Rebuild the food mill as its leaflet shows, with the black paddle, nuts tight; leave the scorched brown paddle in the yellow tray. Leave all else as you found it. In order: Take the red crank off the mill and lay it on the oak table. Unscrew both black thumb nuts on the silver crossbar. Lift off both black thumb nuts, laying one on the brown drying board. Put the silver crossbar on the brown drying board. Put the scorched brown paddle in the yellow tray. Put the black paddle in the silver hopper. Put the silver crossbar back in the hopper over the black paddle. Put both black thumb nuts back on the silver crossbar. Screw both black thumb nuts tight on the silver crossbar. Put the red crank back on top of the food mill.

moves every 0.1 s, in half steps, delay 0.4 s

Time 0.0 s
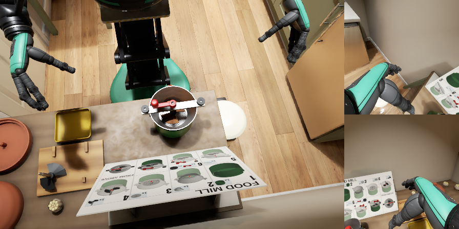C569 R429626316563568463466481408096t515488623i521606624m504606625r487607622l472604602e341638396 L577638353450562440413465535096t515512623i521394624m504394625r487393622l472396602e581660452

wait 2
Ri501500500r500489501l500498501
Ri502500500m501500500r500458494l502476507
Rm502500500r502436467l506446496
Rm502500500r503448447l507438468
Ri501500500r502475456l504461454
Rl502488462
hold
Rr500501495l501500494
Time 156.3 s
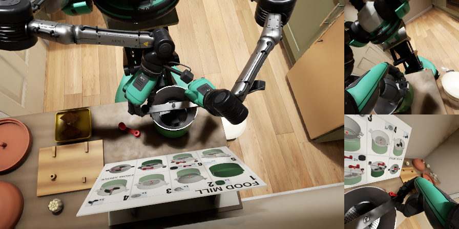C569 R479665318500600497432498427017t515531624i524563626m507563625r490543556l478542551e414595338 L524663323502600503550502413017t515469624i523437625m505436624r490457556l478458551e568616371

R500500500502462500500t500494500i500506500m500506500r500499501l500499501 L502500502498460502500t500505500i500495500m500495500r500501501l500501501
R500498498502438500500t500495500i500506500m500506500r500499502l500499504 L500498500496434501500t500506500r500500503l500500503
R500500500502416500500i500503500r500498506l500499503 L500500502496414501500t500504500m501497501r500501504l500501504e560498556
R500500500502398500500m500501500r500499504l501499506 L500500502498398500500r500503504l501503504
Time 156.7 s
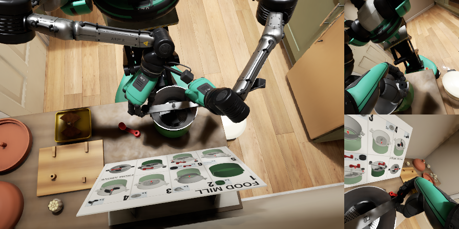C569 R479665318500600499436499423023t515528624i524566626m506565625r490543556l478542551e414592340 L524664324501600502556501417022t515472624i523435625m505434624r490457556l478458551e570616372

R500500502500390500500r500499507l501499504 L500498502498390500500i501499500r500502506l501502505e564490581
R500500502500388500500l501499504 L498498500498388502500
R498498502500390500500r500499503 L498498500498390502500e548482582
R498500500500396498500r500500502 L498498502498396502500r500500502l501500502
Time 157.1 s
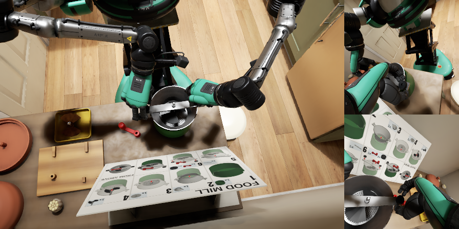C569 R479665318500600501487501401032t515523624i524571626m506571625r490541561l478540555e399594342 L524664323501600501592499461031t515477624i523431625m506430625r490459560l478460555e581616383

R498500500498404498500l500500501 L498496502498404502500
R498500498498412498500r500500501e464528515 L500498500498412502500
R498500498500418498500 L500498500498418500500
R500500498502420498500 L500498502498420500500
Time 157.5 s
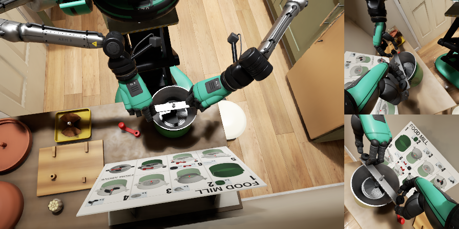C569 R479665318499600501561501421032t515523624i524570626m506570625r490540565l479539559e380602347 L524664323501600501593499537032t515477624i524430625m506430625r490460565l478461559e591613399

R500502498502418500500 L500500502498418500500e489466502
R500500498500414500500 L500500500498414500500
R498500500500410500500 L500498498498410498500
R500500500502402500500e549528463 L500498498500400498500
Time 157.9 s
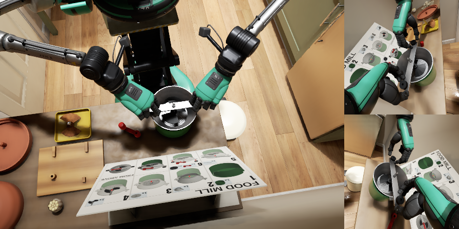C569 R479665318499600500596501471032t515523624i524570626m506570625r490540566l478539560e375608348 L524663324500600500554500584032t515477624i524430625m506430625r490460566l479461560e593608406

R500500500502394500500 L498498498500392498500e445452431
R502498500500388500500 L498500498498388498500
R502498500500386502500e594510461 L498500500498388498500e418460417
R500500502500392502500 L500500500500392498500
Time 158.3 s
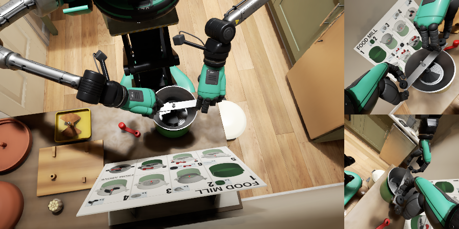C569 R479665318499600500594501535032t515523624i524570626m506570625r490540566l478539560e382615342 L524663324499600500492499600032t515477624i524430625m506430625r490460566l479461560e588601400

R500500502500402502500e591492479 L503498503500400498500e426484437
R500502500499422504500 L502500502500422498500
R500500500499446504500 L500498502502446498500
R500500500500472502500 L500500502502470498500
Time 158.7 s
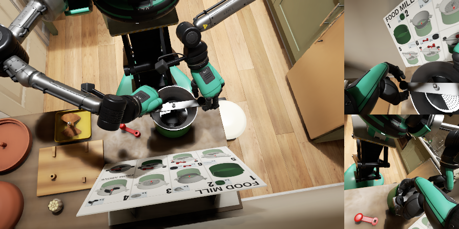C569 R479665318501600500541500591032t515523624i524570626m506570625r490540566l478539560e400618334 L523664323499600499423500564032t515477624i524430625m506430625r490460566l479461560e573593385

R500498500500490502500
hold
hold
Rt500502500i500496500m500498500 Lt500498500i500503500m500503500
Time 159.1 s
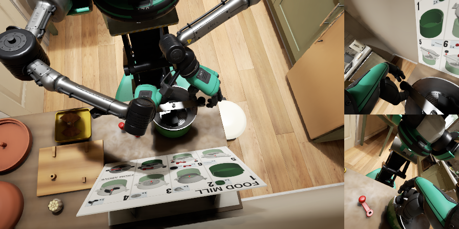C569 R479666318501600500500500600032t515523624i524570626m506570625r490540566l478539560e410617332 L524663323500600499404500527032t515477624i524430625m506430625r490460566l479461560e565593378

R500500500t500508500i500494500m500492500 Lt500492500i500508500m500508500
Rt500510500i500494499m500490500 L500500502500502500500t500498500i500501500m500501500
R500500500498502500500t500504500i500494500m500495500 Lt500492498i499503499m500503498r500500499l500500499
Rt500499500i500497500m500498500 L500500500500502500500t501486496i499504498m500504497r500500497l500500497
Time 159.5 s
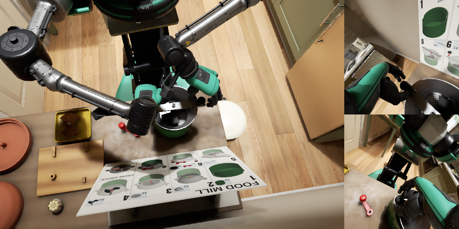C569 R479665318500600500499500600030t515524624i524568626m506569625r490540566l478539560e411617332 L524664324500600500404500526029t515476624i524431625m506431625r490460566l479461560e565593378

R500500500500504500500t501506498i499496499m500498498r500500499l501500499 L500500500502504500500t501481494i499508498m500508497l501500497
R500500500500520500500t502515495i499494497m499494497r500500497l501500497e483496502 L502498500502520500500t501483495r500500497
R500500500500540500500i499495498m500495498 L502498500500538500500t501484495i499508498m499506498r500500497l501499497
R500498500500564500500t502514496i499494498r500500497e445494511 L500498502500564500500t501484495e539496537
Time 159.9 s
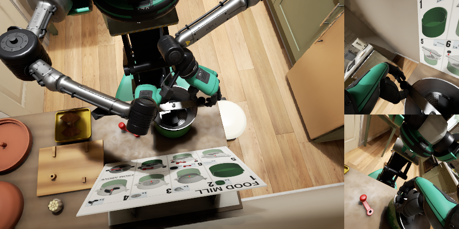C569 R479665318500600499500501600020t515528625i524564626m506563625r490540566l478539560e411617332 L523664324500600500404500528021t516471624i523435625m506436624r490460565l479461559e565593378

R500498502500584498500t502512497r500500497l501500497 L498498502500586500500t501483495i499509498r500500497
R500498502500602498500t502514496i498493498m499494498e411496526 L500498502500602500500r500499497l500500498
R500498500500610498500t503516495i498492498m499493497r500500497 L500498502502610500500m500506498l500500498
R500500500500612498500t503518494m499493497r500501497l500500498e409482544 L500498502502612500500e575542580
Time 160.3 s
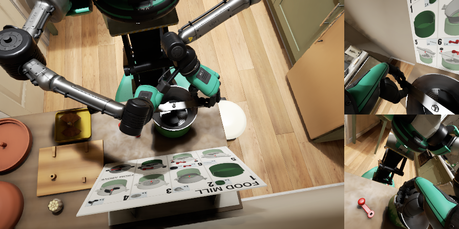C569 R479666318499600500527501596018t515530624i524563625m506563625r490540563l479539557e404616333 L523664324500600500414500552017t516469623i524436625m506438623r490460561l479460555e570593382

R500500502498610498500i499491497l500500498 L500500502500610502500t500485495i498511497r500499498l500499498
R500498502498602498500t502519494i499490497r500501497l500501498 L498500502500602502500e546540561
R500498500501594496500m500493497 L498500502500594502500
R500498498501588496500e475456531 L498500500500588502500i499510497r500499499l500499499
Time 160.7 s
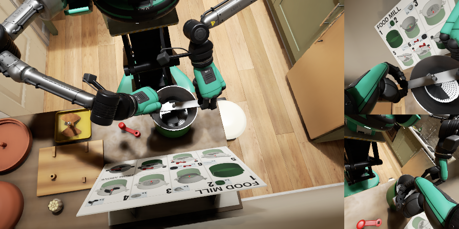C569 R479666318499600500586501551017t515530624i524563625m506561624r490540560l479539554e386614340 L524664324501600501474499597017t516468623i524435625m505437624r490459558l479460553e585598396

R502498500500584498500t503519494r500501499l500501499 L498500500500584502500
R502496500500582500500 L500500500500582500500
R502496500500582500500 L500500500502582500500t503483494i499508497r499499499
R502496498498584500500t505519494m500493498r499501499l500501499 L500500500502586500500
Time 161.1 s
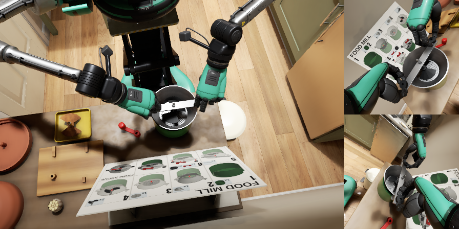C569 R479666318499600501599501484017t514530624i524562625m506561624r490541557l479540552e376608347 L524664324500600500542500591017t514469624i523436625m505437624r490458557l478459551e592606406

R502496498498590500500 L500500500502592500500e482520451
R502496498500600502500e572452481 L500500500500600500500
R502498498500608502500 L500500502500608500500
R503496497498614502500e610456475 L502500502502612500500e448512417
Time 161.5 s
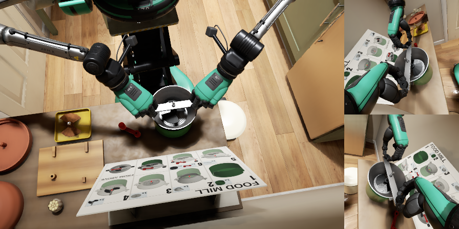C569 R479666318500600501573501431017t513530624i524562625m506561624r490542557l478541551e378599349 L524664324501600500586499551017t516470624i524437625m505439623r490457556l478458551e592612402

R502496498498614502500 L502500502502612500500t500483495i498509497m501505499
R502496500500608502500e610478483 L502498502502608498500e434502424
R502496500500598502500 L502498502502598498500
R502496500500578502500 L502498502502576498500t500487496i499509498m500505498
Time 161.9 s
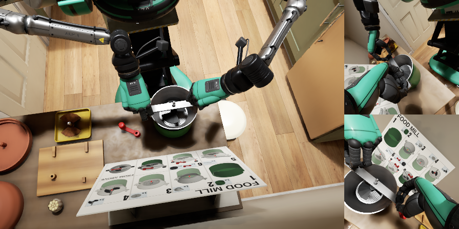C569 R479666318501600501506501400017t514530624i524562625m506561625r490543556l478542551e395590345 L524664323500600499598500478017t517469623i524436625m505438623r490457556l478458551e585615388

R502498502500556502500 L502498502500554498500t500490497i499507498m500503498e464496470
R500498502502530502500 L502498500500530498500t500489497m500504499
R500498502502512502500t504517495i498492498m500495498r500501500 Lt500490497
Rt503514496i498494498m500497498 Lm500504499
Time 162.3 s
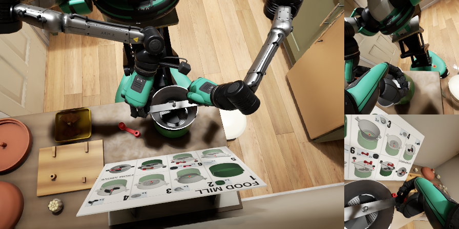C569 R479666318501600500442501419017t515530624i524562625m506561625r490543556l478542551e413588342 L524664324499600500562501421017t516469624i523436625m506438624r490457556l478458551e573616375

Rt503516496i498492498m500496498 Lt501487496i499508498m500505498
Rt501510498i499494499m500497499 Lt500490497i499506498m500504498
R498496500t500504499i500498499m500499500 Lt500497499i500502499m500501499
R498496500500498500500t500499500i500500499m500500501 Lt500501500i500499500m500499500
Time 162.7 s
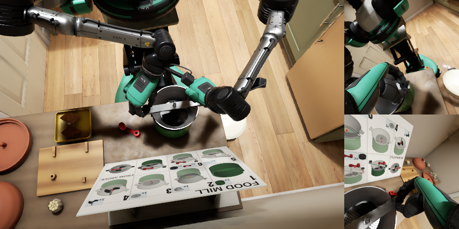C569 R479666318500600500431500428017t516530624i524563625m506561625r490543556l478542551e417588342 L524664324499600500550501414018t515469624i523436625m506437624r490457556l478458551e570615372

Ri500501500m500501500 L502498502498498500500t500501500i500499500m500499500
R500498502500496500500t500499499i500502500m500502499 L500498502498494500500t500502500i500498500m500498500
R500498502500482500500t500498499i500503500m500503499 L500500502500480500500t500502500i500497500m500497500
R500500500500462500500t500495500i500506500m500507500r500499501l500499501 L500500500500462500500t500503500i500497500m500496500
R500500500500436500500r500500503e447494509 L500500500500436500500t500503500e541498536
R500500502500414500500t500498501m500505501r500499504l501498505 L498500502498414500500m500497500r500501502l500501501
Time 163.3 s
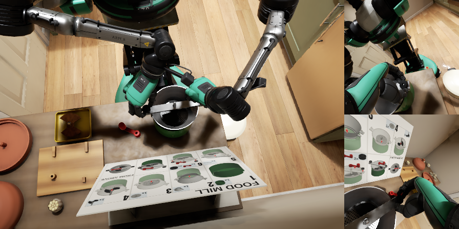C569 R479665318500600500432500427021t516527624i524564625m506562625r490543556l478542551e416588342 L524663324500600500551500414021t515471624i523434625m506436624r490457556l478458551e571615373

R498500502500398500500i499501500r500497505l501499504e404510516 L498498502498398500500t500502500i500499500m500498500r500502506l501503503e567494570
R498500502500390500500r500498506l501499506 L498498502498390502500m500498501r500501504l501502505
R500498502500388500500e391536523 L498498500498388502500r501503504e558488584
R500500502500390500500t499500500r500501503l500499504 L498498500498390502500r500501505l500500502
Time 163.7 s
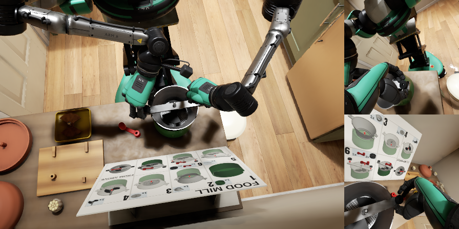C569 R479665318500600501461501408031t516523624i524570626m506569625r490543558l478541552e406588343 L524664323500600500577500437028t515475624i523431625m506432624r490457556l478458551e578615380

R500498500500396498500r500500502l500500502e421542524 L498498502498396502500i501499500l500499503
R498500500500404498500 L498498502498404502500
R498500500498412498500 L498498502498412502500r500500502e514470548
R498500498500418498500 L500498502498418502500l500500501
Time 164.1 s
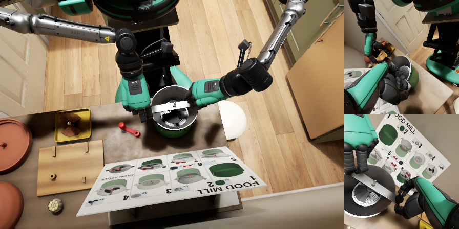C569 R479665318499600501537501407032t516524625i523571626m506570625r490541564l479539558e385595347 L524664323501600500600499510031t515476624i523430625m506430625r490460561l479461555e589613396

R498500498500420498500 L500498500498418500500r500500501
R498500498502418500500 L500500500498418500500
R500500500502414500500 L498498500498416500500l501501501e483466486
R502500500502410500500 L500498500500410498500
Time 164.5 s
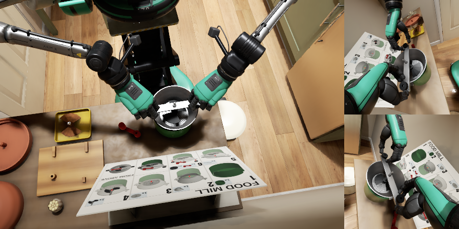C569 R479666318499600500587501451032t515524625i523571626m506570625r490540566l478539560e376602349 L523664324500600500571500570031t515476624i524430625m506430625r490460565l478460558e592608406

R500500500500402500500e549530462 L500500500500400498500e456452448
R500500500500394500500 L500498498498392498500
R502498500502388500500e585516455 L498498498498388498500e425450420
R502500502502386502500 L498500498498388498500
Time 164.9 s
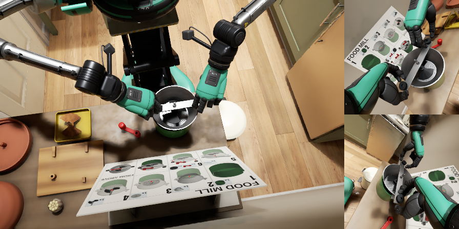C569 R479665318499600500600501509032t515524625i523571626m506570625r490540566l478539560e379611344 L523664324500600500519500598031t515476624i524429625m506430625r490460566l478461559e589601403

R502500500500392502500e597506468 L500500500500392498500e416472425
R502500500500402502500 L502500502500400498500
R500498502500422502500 L502498502500422498500
R500500502499446504500e549498492 L500500502502446498500
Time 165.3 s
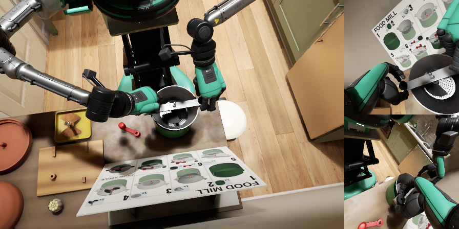C569 R479665318500600500565500576032t515524625i523571626m506570625r490540566l478539560e395615336 L523663323499600500445500584031t515476624i524429625m506430625r490460566l479461559e576592389

R500500500499472504500 L500500502502470498500
R500500500500490502500
hold
hold
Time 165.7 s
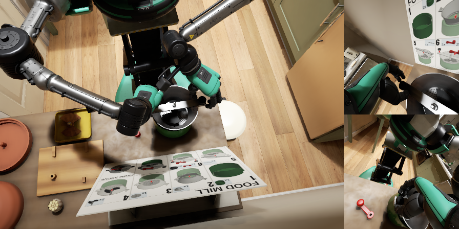C569 R479665318501600500507500600032t515524625i523571626m506570625r490540566l478539560e409616332 L523664323499600499406500535031t515476624i524429625m506430625r490460566l479461559e565591379

hold
Rt500504500i500497500m500497500 Lt500499500i500501500m500503500
Rt500506500i500491500m500495500 L500500500500502500500t500493500i500507500m500508500
Rt500506500i500492500m500495500 Lt500495501i500506501m500505500
